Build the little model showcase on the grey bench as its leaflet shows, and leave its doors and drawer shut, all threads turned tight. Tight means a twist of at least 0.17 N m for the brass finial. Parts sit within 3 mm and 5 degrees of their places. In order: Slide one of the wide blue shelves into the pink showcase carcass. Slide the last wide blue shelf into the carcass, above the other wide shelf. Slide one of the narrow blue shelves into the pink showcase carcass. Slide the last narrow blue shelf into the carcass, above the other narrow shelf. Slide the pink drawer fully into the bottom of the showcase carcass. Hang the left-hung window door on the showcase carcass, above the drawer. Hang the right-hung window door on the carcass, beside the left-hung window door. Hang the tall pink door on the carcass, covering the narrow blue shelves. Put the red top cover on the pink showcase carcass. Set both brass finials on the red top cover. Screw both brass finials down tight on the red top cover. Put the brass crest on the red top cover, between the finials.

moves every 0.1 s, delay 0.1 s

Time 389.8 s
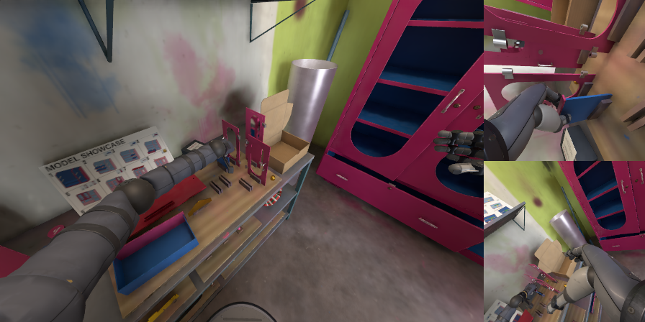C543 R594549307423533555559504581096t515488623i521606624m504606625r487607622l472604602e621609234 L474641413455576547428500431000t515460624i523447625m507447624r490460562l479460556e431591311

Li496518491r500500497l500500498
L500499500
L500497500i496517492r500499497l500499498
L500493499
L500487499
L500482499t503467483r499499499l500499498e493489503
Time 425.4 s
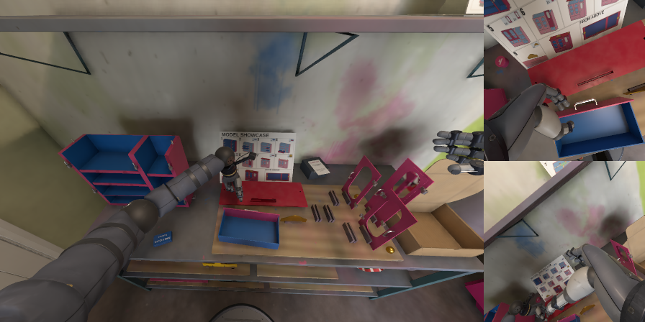C543 R594549307423533555559504581096t515488623i521606624m504606625r487607622l472604602e621609233 L501653354519580443504441419030t515475624i523431625m506430625r490460566l478461559e436602305

L521509493504515507500
L518507492503513506500
L515506493503510504500
L510504495502507503500
L507502496501505502500
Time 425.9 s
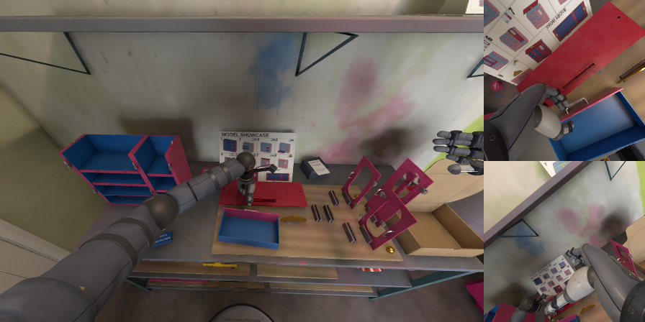C543 R594549307423533555559504581096t515488623i521606624m504606625r487607622l472604602e621609234 L509657351497584445491445417030t515475624i523431625m506430625r490460566l478461559e445601307

hold
hold
hold
hold
L500503499
L500507498
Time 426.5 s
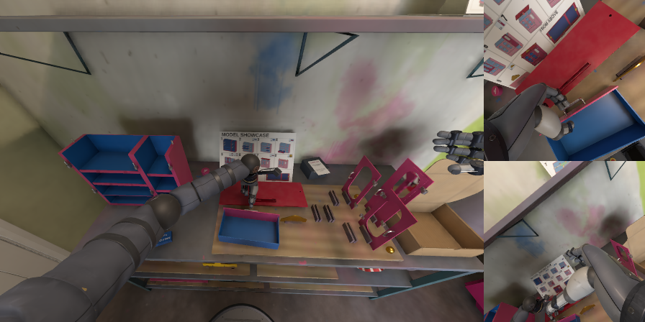C543 R594549307423533555559504581096t515488623i521606624m504606625r487607622l472604602e621609234 L511658350493584446488446417030t515475624i523431625m506430625r490460566l478461559e447601307

L499513496
L499516495500500501500
L499518495
L500517495
L499517495
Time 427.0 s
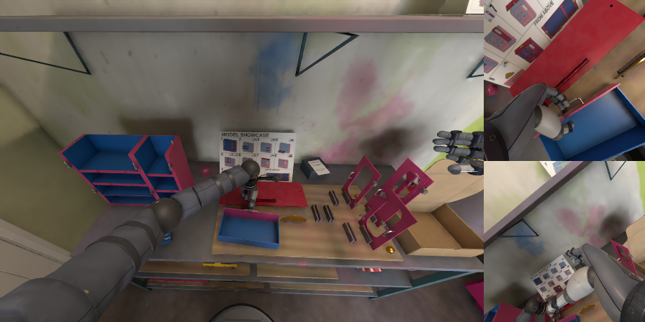C543 R594549307423533555559504581096t515488623i521606624m504606625r487607622l472604602e621609234 L511666348493584446489446417030t515475624i523431625m506430625r490460566l478461559e447605304

L499516496e499503498
L499512497
L499507498
L499507498t500496500i501501501m500502501
Li501502501m500502501
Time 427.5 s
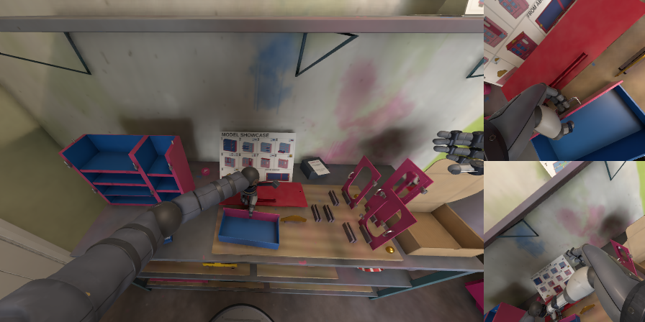C543 R594549307423533555559504581096t515488623i521606624m504606625r487607622l472604602e621609234 L511671347493585447489447416026t515475624i523434624m506434624r490460566l478461559e447606304

Lt500496500i501502501m500502502
Lt500496500i500502501m500502502
Lt500496500i500502501m500502502
Lt500496500i500503500m500502501
Lt500501500i500504500m500503501
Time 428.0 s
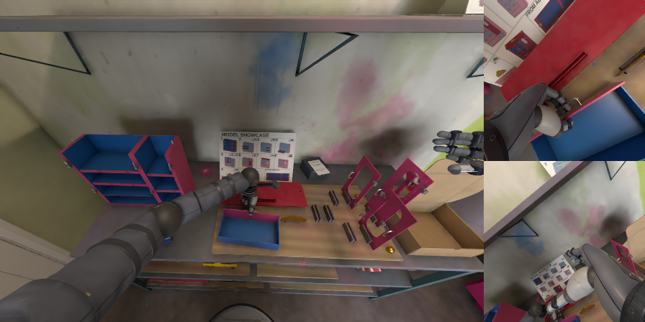C543 R594549307423533555559504581096t515488623i521606624m504606625r487607622l472604602e621609234 L511672347493584447489446416012t515469624i523441625m506443624r490460566l478461559e447606304

Lt500501500i500505500m501503501
Lm501503501
Li500505500m500503501
Lt500497500i500501500m500499500
Lt501488497i499503498m499503498r500500499l501500499
